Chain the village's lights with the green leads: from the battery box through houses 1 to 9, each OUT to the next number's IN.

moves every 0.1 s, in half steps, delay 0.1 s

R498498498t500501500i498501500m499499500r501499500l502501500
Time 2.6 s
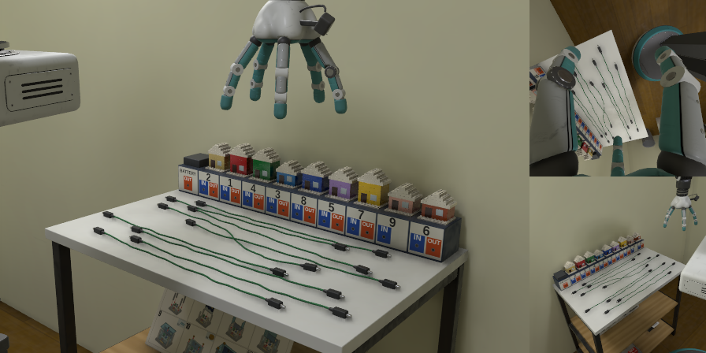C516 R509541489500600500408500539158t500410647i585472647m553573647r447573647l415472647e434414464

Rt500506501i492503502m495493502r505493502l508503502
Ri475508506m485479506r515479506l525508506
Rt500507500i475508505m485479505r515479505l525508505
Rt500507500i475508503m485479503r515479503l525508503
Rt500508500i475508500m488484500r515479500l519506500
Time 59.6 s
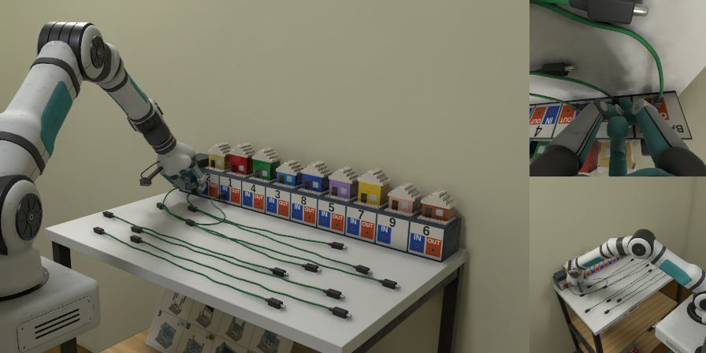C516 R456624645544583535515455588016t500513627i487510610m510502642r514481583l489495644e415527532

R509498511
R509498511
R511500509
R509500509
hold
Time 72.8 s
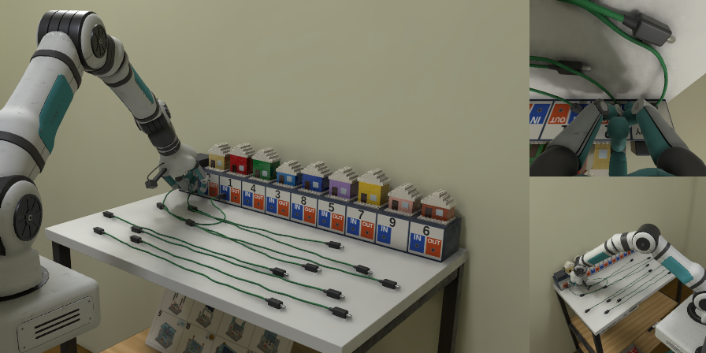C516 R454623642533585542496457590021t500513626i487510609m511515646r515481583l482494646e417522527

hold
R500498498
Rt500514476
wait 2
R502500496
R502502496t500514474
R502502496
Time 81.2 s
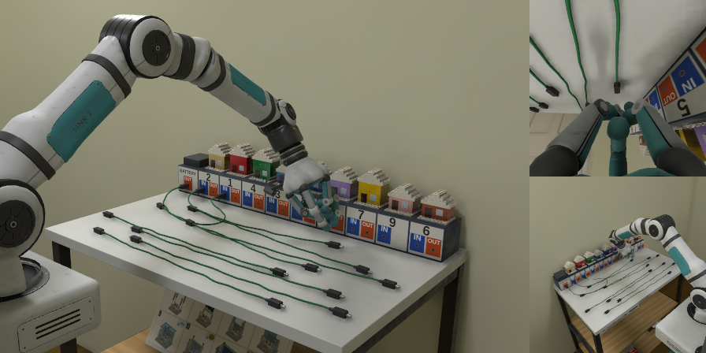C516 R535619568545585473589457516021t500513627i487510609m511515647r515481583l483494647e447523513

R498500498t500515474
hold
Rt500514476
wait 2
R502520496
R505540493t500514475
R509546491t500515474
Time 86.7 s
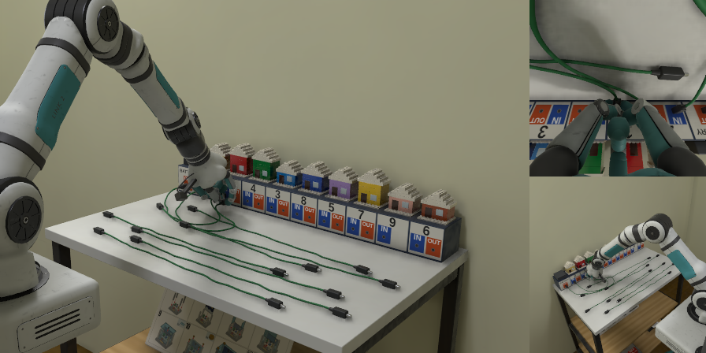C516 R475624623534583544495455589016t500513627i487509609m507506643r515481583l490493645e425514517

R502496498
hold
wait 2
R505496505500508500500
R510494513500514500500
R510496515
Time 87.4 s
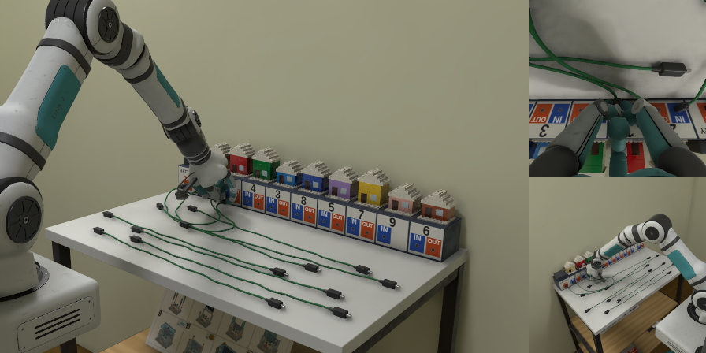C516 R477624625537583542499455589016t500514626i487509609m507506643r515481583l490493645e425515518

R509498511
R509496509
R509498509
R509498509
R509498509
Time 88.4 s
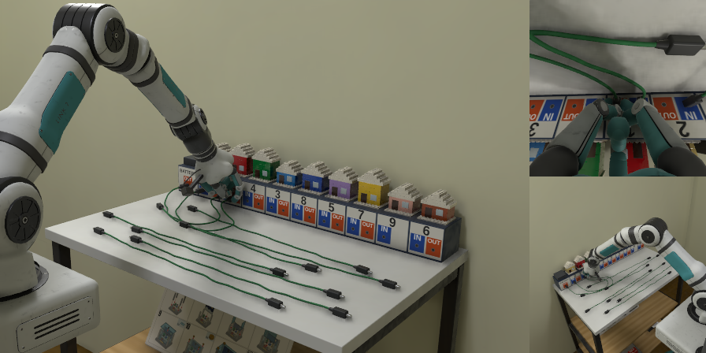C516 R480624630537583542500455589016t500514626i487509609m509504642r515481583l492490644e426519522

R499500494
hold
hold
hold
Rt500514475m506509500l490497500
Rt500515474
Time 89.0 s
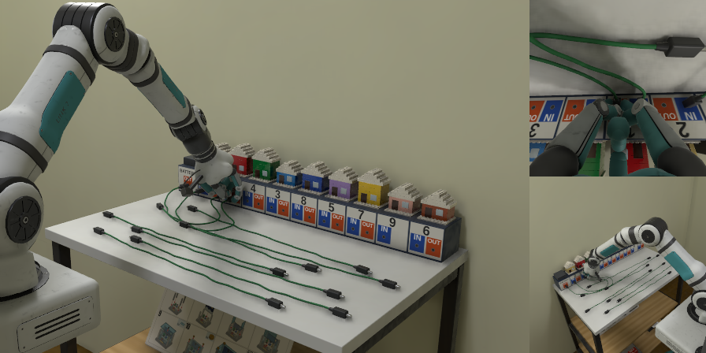C516 R480624629537583542500455589016t500513627i487509609m509505642r515481583l491491645e426518521

Rm506509500l490496500
Rt500514477m506509502l492499501
Rm503507504l498502501
Rt500514476m501506505l502503501
Rm499501504
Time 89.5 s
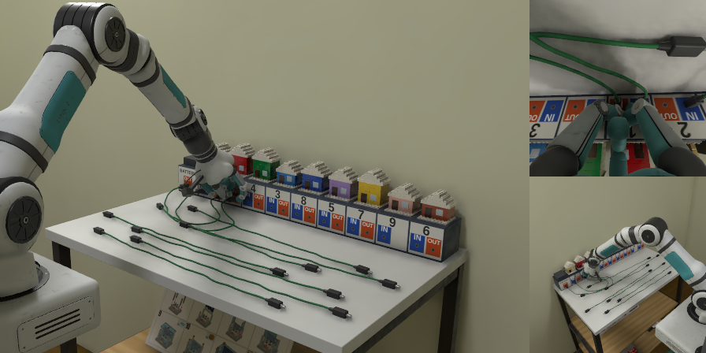C516 R480624629537583542500455589024t500514626i487509609m514517644r515481583l481490645e426518521

Rt500514475m499497503
Rt500514474m500495502
Rm502493500
Rt500514476m504493497
Rm506498497
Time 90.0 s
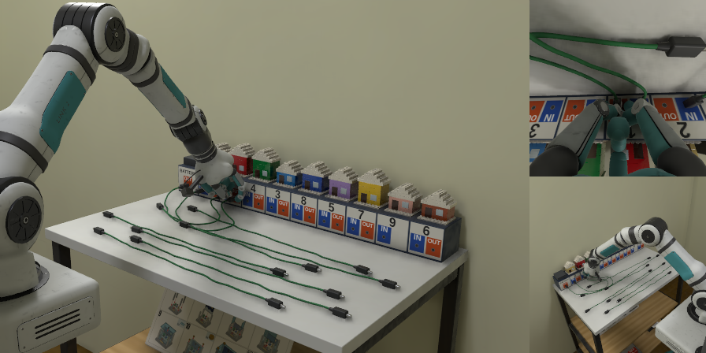C516 R480624629537583542500455589020t500514626i487509609m513510646r515481583l483491645e426518521

R500496496m509506499
R495492491500494500500m506509499
R492486485498486502500t500514474m504512500
R488480479498478502500m502512502
R485478476498472502500m497504503
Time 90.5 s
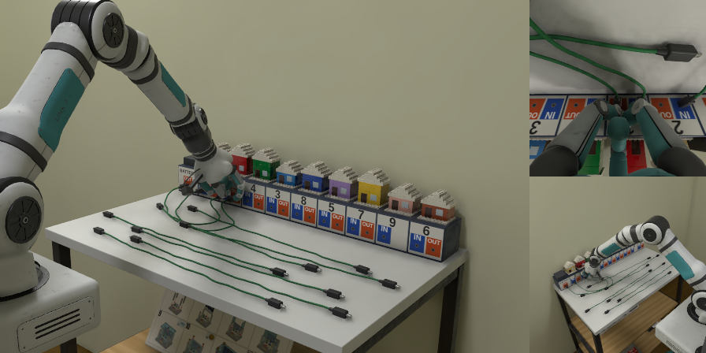C516 R478622627532584544492456589027t500513626i487509609m518521643r515481582l483491645e426515518

R483478476496468502500t500514476m494495502l500502501
R483482478496466502500m494492501
R486490484498466500500m495494501l500502501
R489494489500464500500
R487498491500462500500t500514474l500501500
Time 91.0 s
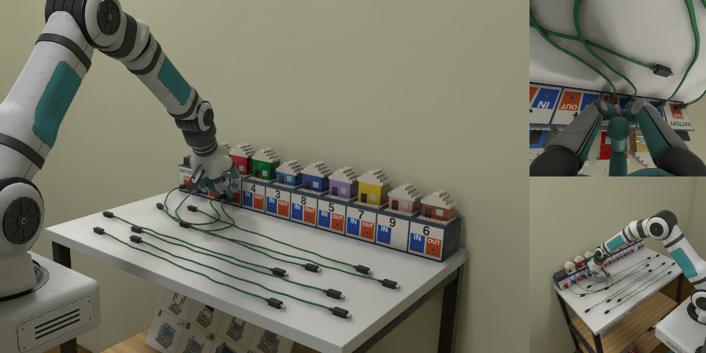C516 R473619622517585550466457584022t500513626i487509609m511516647r515481582l483493646e427511512

R487498491500460500500l500501500
R485498492500456500500
R483496492500450500500t500515476
R483496490502442500500
R479498490502436502500
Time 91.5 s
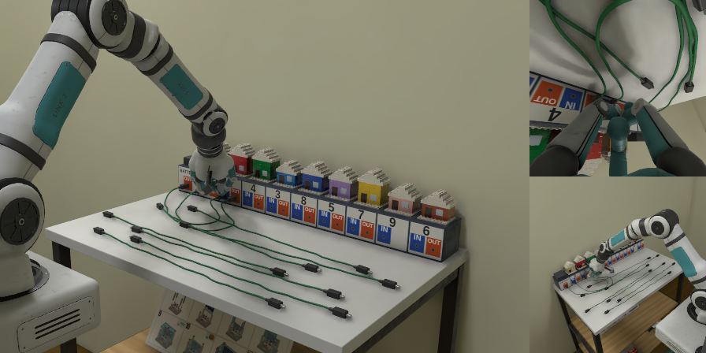C516 R469619621498585553438458566022t500514626i487509609m511515647r515481582l483494646e430511511

R479500490500432500500
R477498493500432500500t500514474
R479498492500438500500
R481498492500446500500
R485498494500460500500t500514476
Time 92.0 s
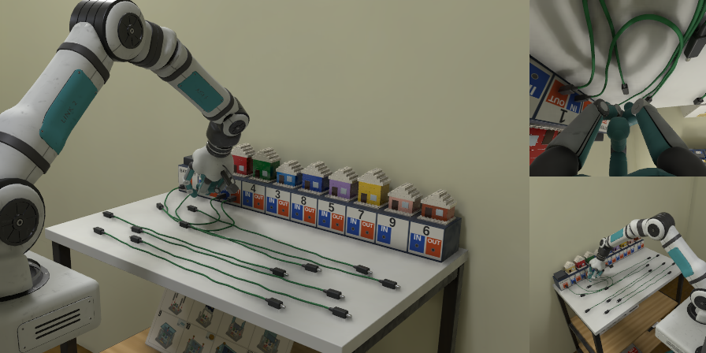C516 R462619619468585542412457520022t500514626i487509609m511515647r515481582l483494646e436516514

R491498495500474500500
R496496496500486500500
hold
Rt500514474
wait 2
R498520500t500514476
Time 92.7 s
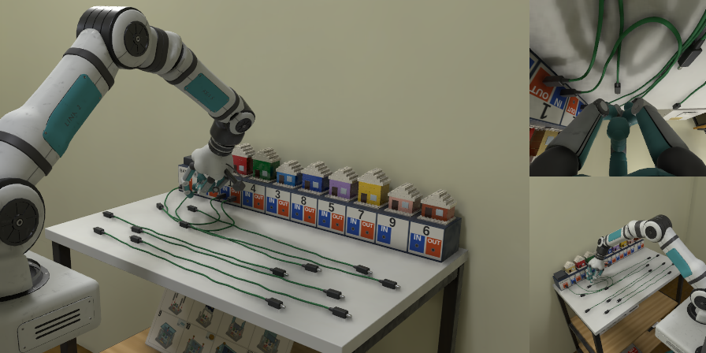C516 R460619618462585536410457504022t500513626i487509609m511515647r515481582l483494646e437520517

R496540502
R493546505
R491536505
R492520503t500514474
hold
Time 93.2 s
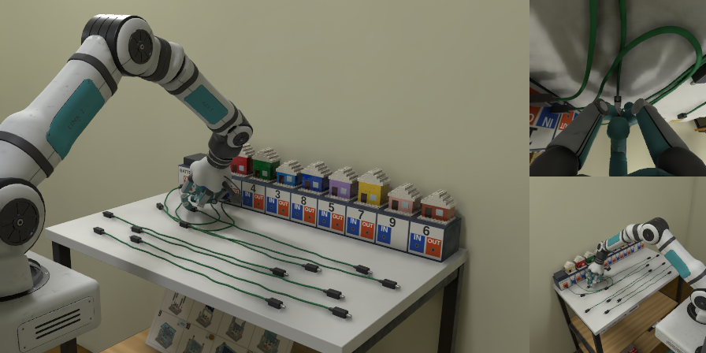C516 R459627620462585536410457504021t500513626i487509609m511515647r515481582l483494646e438523520

hold
Rt500515476
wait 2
Rm491487494l516505493
Rt500514474m487483487l520507487
Rm488483486l520507486
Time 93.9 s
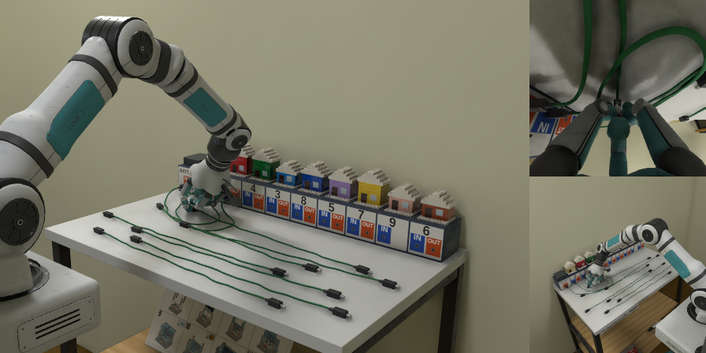C516 R458628620462585536410457504018t500514627i487509609m508510645r515481582l489496644e438524521

Rm487484485l519508485
Rt500514476m485486485l517511485
Rm483488485l517512485
Rm483488486
Rl516512486
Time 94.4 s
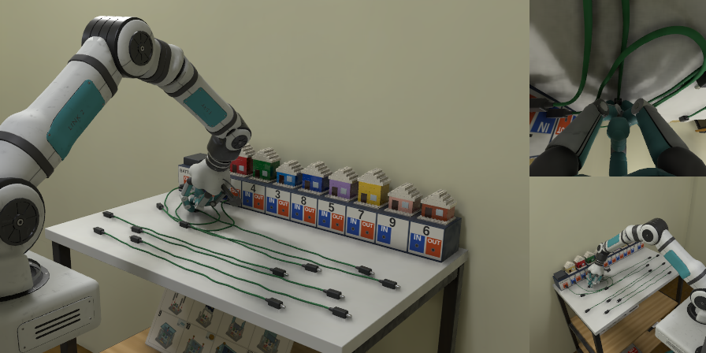C516 R458628620462585536410457504017t500514626i487509609m509507643r515481582l492494642e438524521

Rt500514475
hold
hold
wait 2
R500480498502506502500
R500462496502514502500
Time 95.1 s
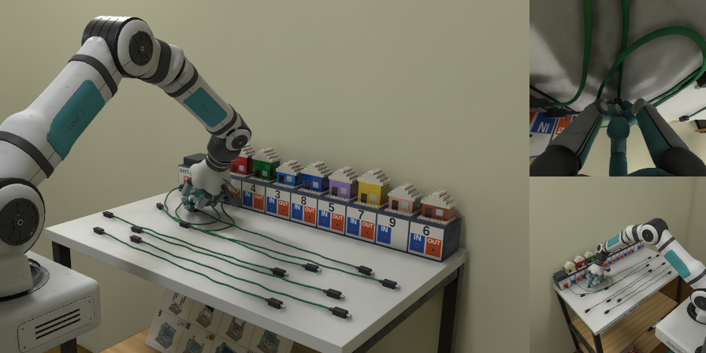C516 R458628620462585536410457505017t500514626i487509609m509507643r515481582l491494642e438523520

R500450496500528500500
R498452498500544500500
R495468505500554500500
R493486511500560500500
R493496513500562500500
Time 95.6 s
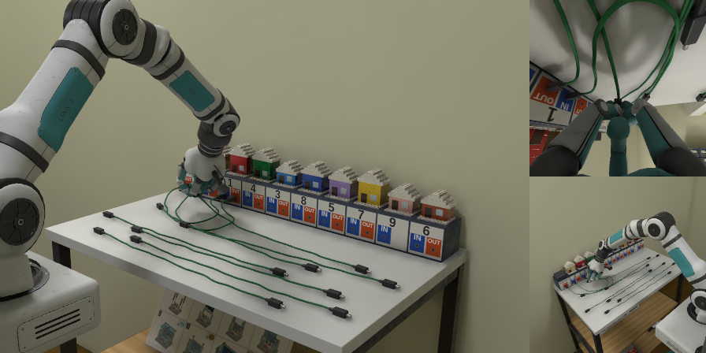C516 R458618621474585547415457531017t500514626i487509609m508507643r515481582l491494642e432514514

R495498513502560500500
R495498513502554500500
R495500511502548500500
R497500510502542500500
R497498508500538500500
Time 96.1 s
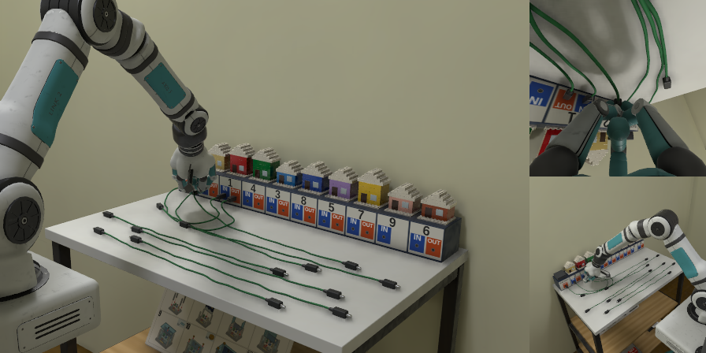C516 R458619625503584554445456571017t500513626i487509609m508507643r515481582l491494642e424510512

R497498506500532500500
R497498506502530500500
R499498506502528500500
R499498506500528500500
R499502510500530500500
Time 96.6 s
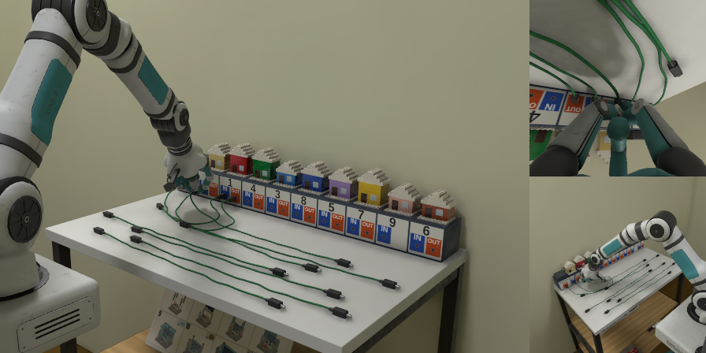C516 R457619628517584552465456582017t500514626i487509609m508507643r515481582l491494642e421510513

R502506514502532500500
R506512519502530500500
R512516521500528500500
R512518521500524500500
R510516517502518500500
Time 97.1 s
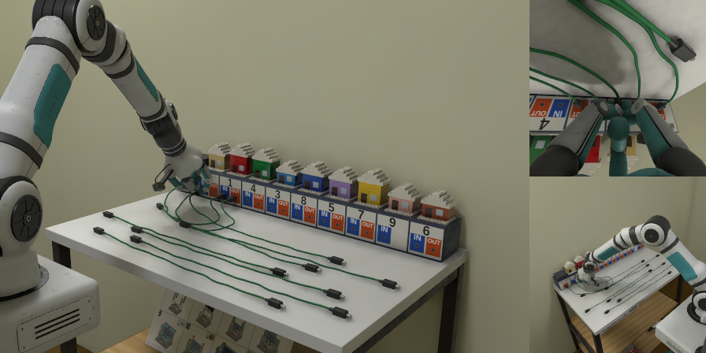C516 R459622633531584545490456589017t500514626i487509609m508507643r515481582l491494642e419516521

R507508507502510500500
R502502500
hold
hold
hold
R505494505
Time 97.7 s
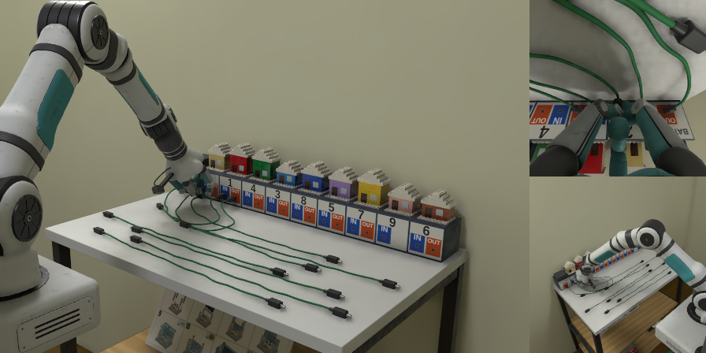C516 R460624635534583544495455589017t500514626i487509609m508507643r515481582l491494642e419518523

R510494515
R510496515
R509498511
R509496509
R511496509
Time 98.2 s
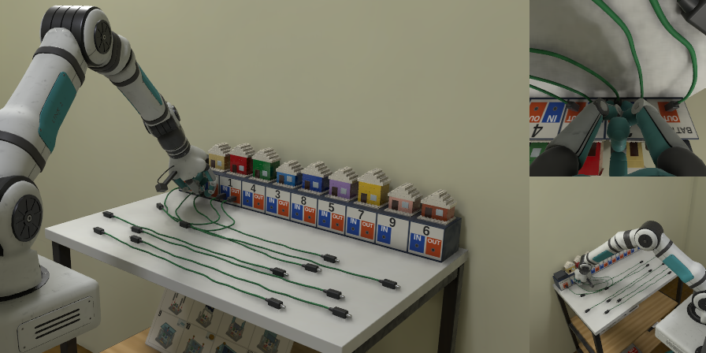C516 R462624638534583544495455589017t500513626i487509609m508507643r515481582l491494642e420520525

R511498511
R511500511
R512500513
R514500514
R512500513
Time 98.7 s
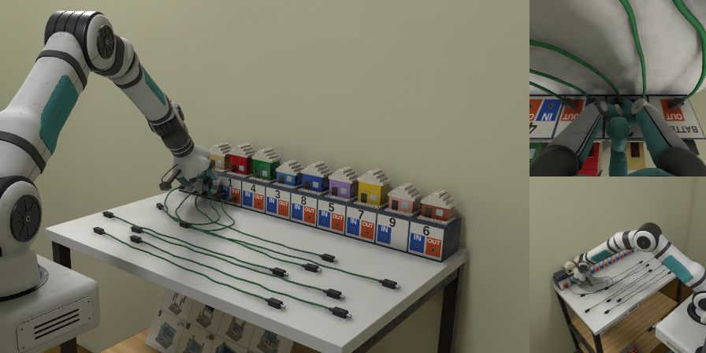C516 R464624640534583543495455589017t500514626i487509609m511504642r515481582l494491641e420522527

hold
R500500496500498500500
R495498491
R497498490
R497498494
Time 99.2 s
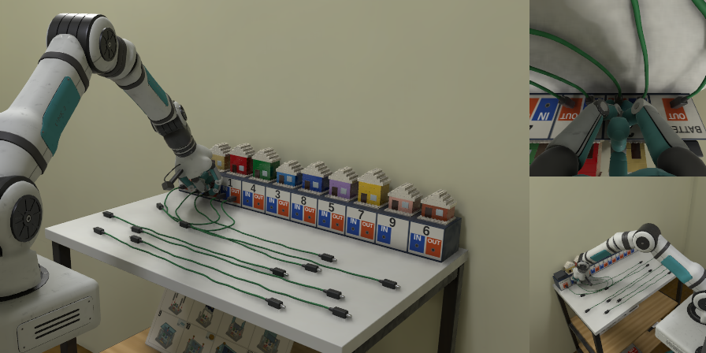C516 R465624641534583544495455589017t500514626i487509609m508508643r515481582l492493641e421523527

hold
hold
hold
hold
Rt500514476m506508500l490497500
hold
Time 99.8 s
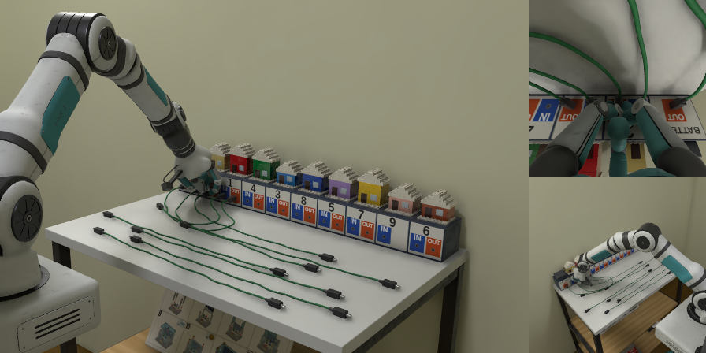C516 R464624641534583544495455589017t500514626i487509609m508509643r515481582l492494642e421523527

Rm507508500l490496500
Rm506508500l490497501
Rt500514474m502503502l496500503
Rm500502504l500502503
Rm495496502
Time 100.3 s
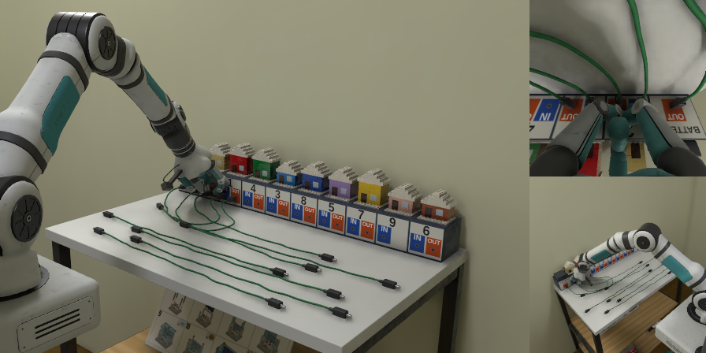C516 R464624641534583544495455589024t500513626i487509609m514517643r515481582l479490643e421522527

Rt500514476m494494501
Rm496493501
Rm500499501l501501501
Rm502502501l501502502
Rt500514474
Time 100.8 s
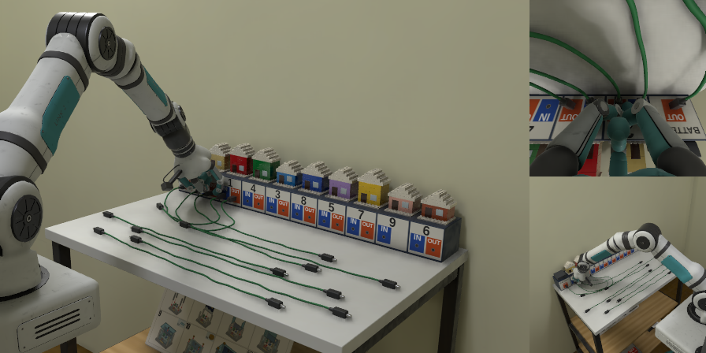C516 R464624641534583544495455589019t500514626i487509609m509512646r515481582l481492645e421523527

R500498496l501501501
R493500489498500502500
R486502482496500504500t500514476m501501501l501501500
R484504480
R486506482m504501502
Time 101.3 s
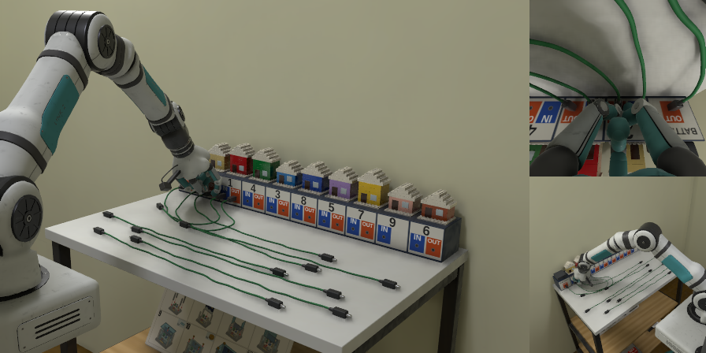C516 R462624639532585542496457590021t500513626i487509609m509515646r515481582l482494646e420521525

R490504487m507501502
Rt500514474m509501503
Rm504500501
Rm502501500
Rt500515476m500502500l510503499
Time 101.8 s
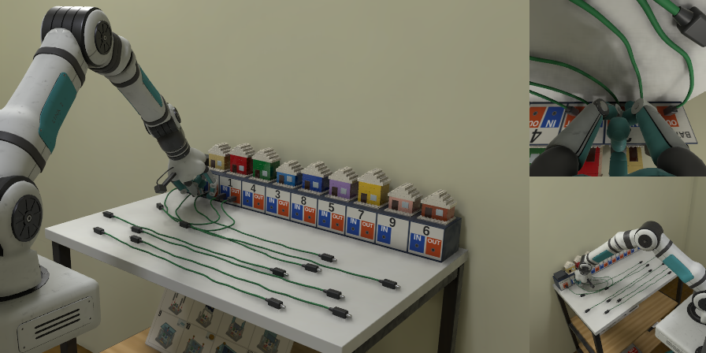C516 R461625637532585542496457590022t500513625i487509609m513514647r515481582l483494646e420520525

Rm491491497l512504498
Rm491492499l513504497
Rl514505494
Rt500514474l516506491
Rl517508489
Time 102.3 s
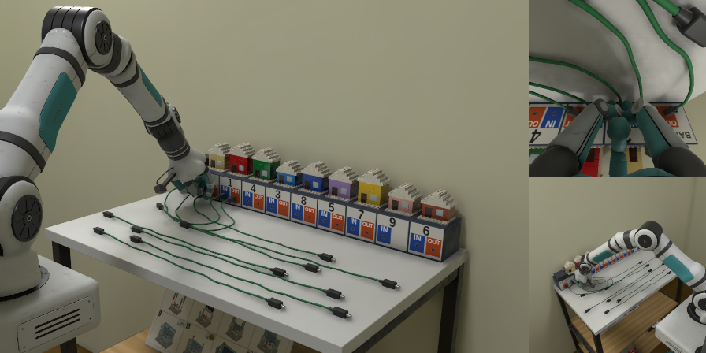C516 R461625637532585542496457590018t500514627i487509609m509510648r515481582l493496646e420520525

Rl517510486
Rt500514476l515511486
Rl510511489
Rl506510491
hold
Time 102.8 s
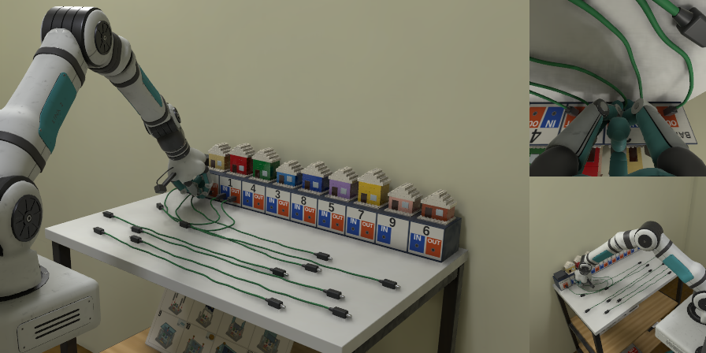C516 R461625637532585542495457590020t500514626i487509609m511511649r515481582l501500641e420520525

hold
hold
R504498496
R505498493
R507498493l497498503
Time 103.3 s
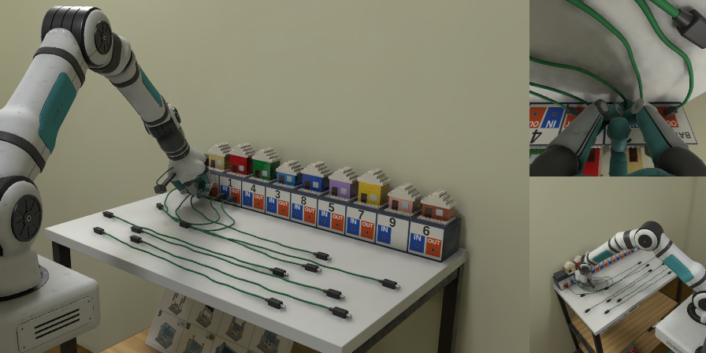C516 R461626636532585542495457590020t500514625i487509609m511511649r515481582l500502640e420520525

R507498495
Rl496497504
R504496498t500514475l497498503
Rt500514474
R500498498l499502500
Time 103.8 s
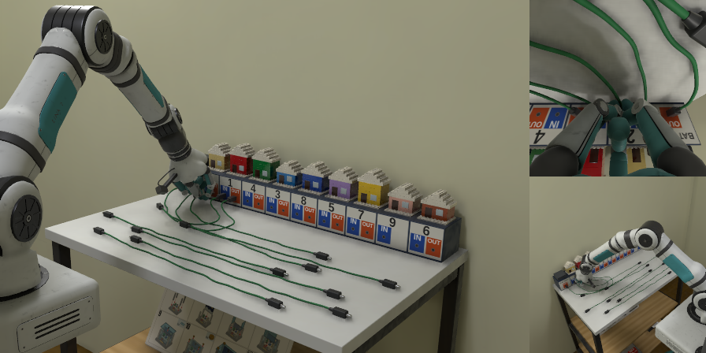C516 R462626636532585542496457590016t500514626i487509609m509507647r515481582l496497644e420520524

Rt500514476l502505497
Rl504507495
hold
Rl502501499
Rt500514474m505507500l492497502
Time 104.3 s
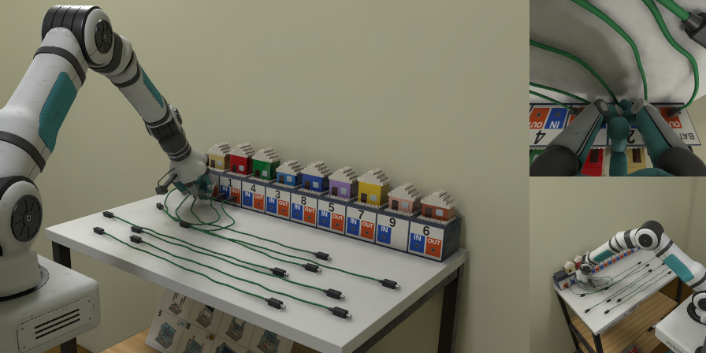C516 R462626636532585542496457590016t500514626i487509609m507506647r515481582l496499643e420520524

Rm506509501l490496501
Rm506509500l490497501
Rt500514476m505507500l489498500
Rm501502500l490498502
Rm499500500l495499502
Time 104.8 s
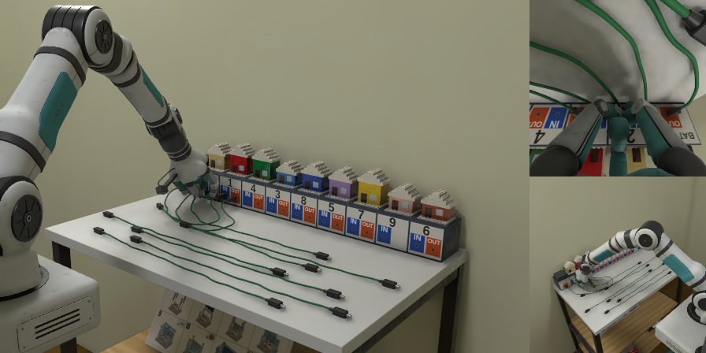C516 R462626636532585542496457590022t500514626i487509609m513515646r515481582l486495644e420520524

Rm497499500l500499502
Rt500514474l502500501
hold
hold
Rt500514476
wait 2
R500492498
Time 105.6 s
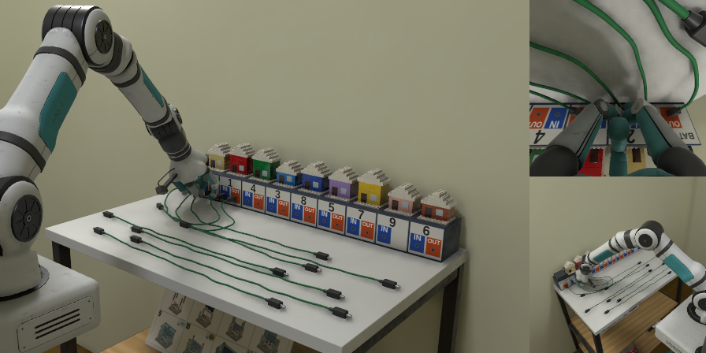C516 R462626636532585542496457590022t500514626i487509609m511515646r515481582l482494646e420520524

R500486498t500514474
R500484498
R500486498
Rt500514476
hold
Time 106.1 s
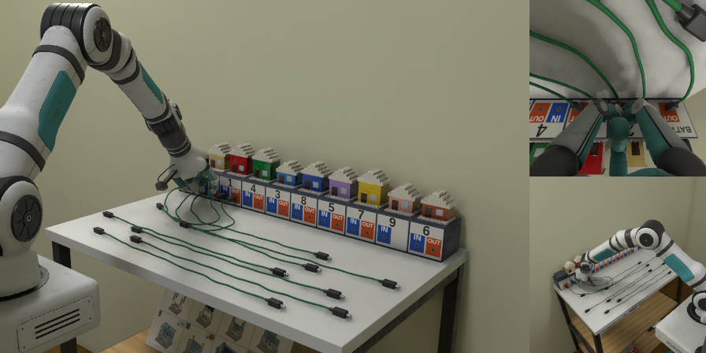C516 R462623636532585542495457590022t500513626i487509609m511515646r515481582l482494646e420519523

hold
hold
Rt500514474
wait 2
R498500498t500514476
R496502498
R498504500
R500504500
Rt500514474
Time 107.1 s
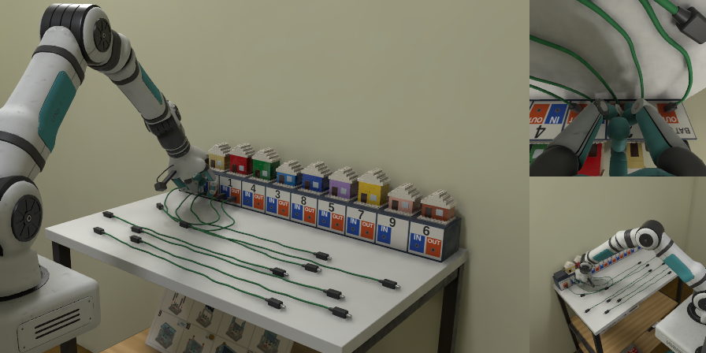C516 R461624636532585542496457590022t500514626i487509609m511515646r515481582l482494646e419519524

hold
hold
Rt500514476m493490498l511504498
hold
Rm492489497l512504497
Rm490489494l513504495
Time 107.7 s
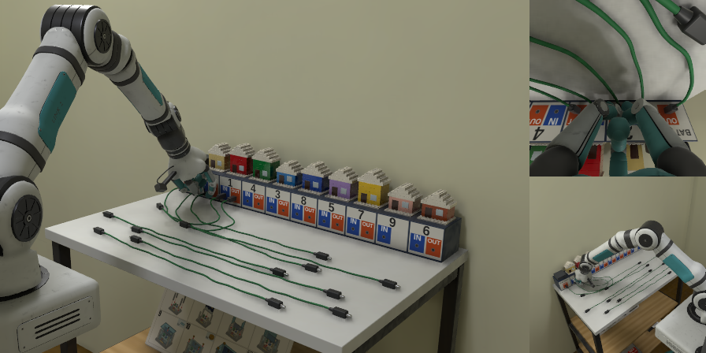C516 R461624636532585542496457590018t500513626i487509609m508510647r515481582l487496646e420519524

Rt500514475m487490493l514505495
Rt500515474m488491493l514508493
Rl516511489
Rt500514476l518514485
Rt500514477l517516485
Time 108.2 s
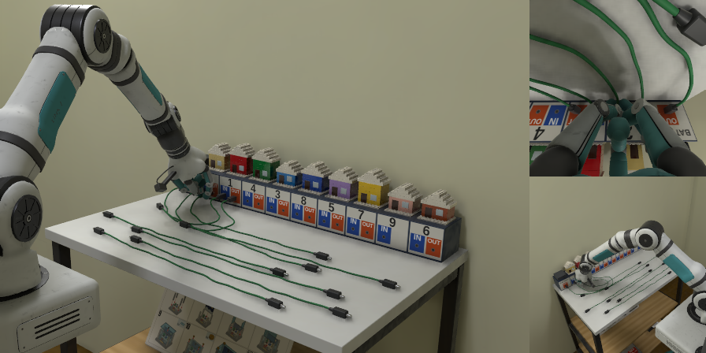C516 R461624636532585542496457590015t500514626i487509609m507505647r515481582l493495647e420519524

hold
hold
R504496502
R506494503
R509492507
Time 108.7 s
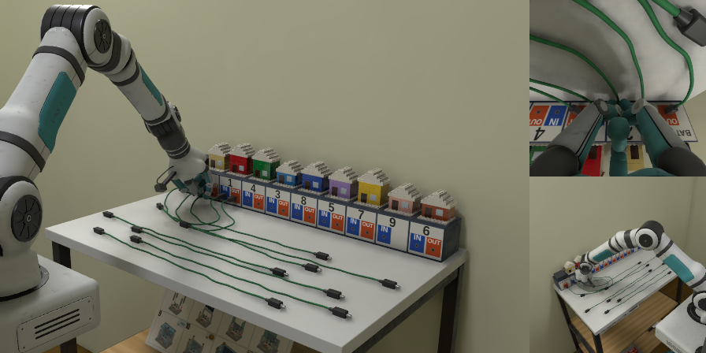C516 R461625636532585542496457590015t500514626i487509609m508505647r515481582l494496647e420520524

R512492513
R512492517l504505495
R514492518l503509494
R514492518t500514476l502516494
R516494518t500514475l506519491
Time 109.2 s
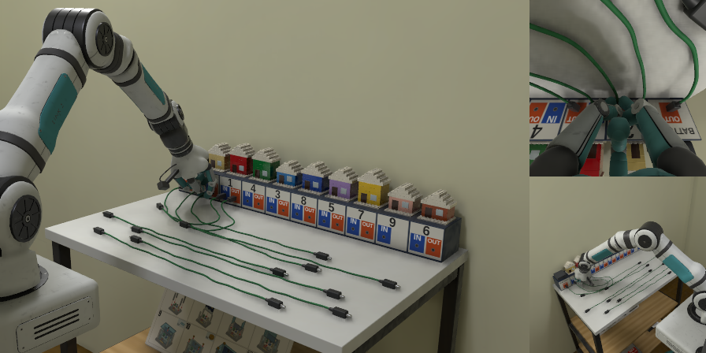C516 R463624638532585541496458591016t500514626i487509609m510498644r515481582l495489644e421521526

R512496515t500514474l511520489
Rl513521488
R507496505
R500496500
R497498494
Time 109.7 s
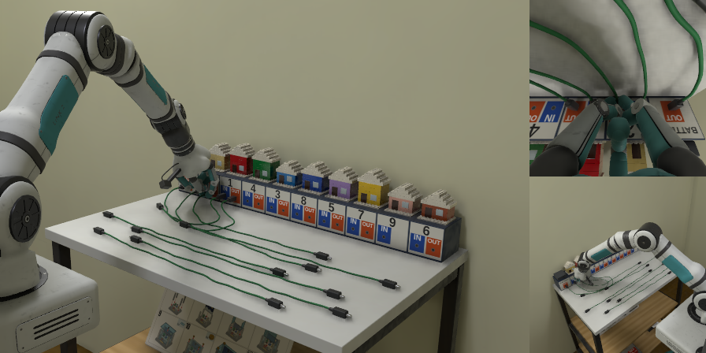C516 R463624639532585541496458590017t500514626i487509609m511499645r515481582l496490644e421521526

R495498493
R495498495
hold
R500494500
hold
